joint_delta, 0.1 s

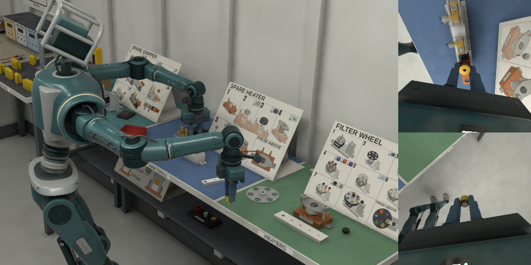R joints 90 75 -81 64 -94 98 -11, 438 -598 172, 0 0 -100, 1 -100 0, 20. L joints 91 6 -97 66 -87 85 148, 529 -2 104, 0 1 -100, 100 -3 0, 23. Torso joints 442. Base. Camera -252 -2197 1193, 31 85 -42, 94 -34 1

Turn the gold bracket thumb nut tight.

R500499500499500500500481 L496498504497495504229477 B500500500
